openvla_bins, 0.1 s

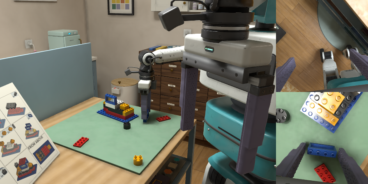R 37 97 1157, 0 95 33, 23 -32 92, 77. L 121 80 407, 0 94 33, -42 -30 86, 128. Base. Camera 1354, 0 -94 -33

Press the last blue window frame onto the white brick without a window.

128 129 129 128 128 128 153 128 128 128 128 128 128 255 128 128 128
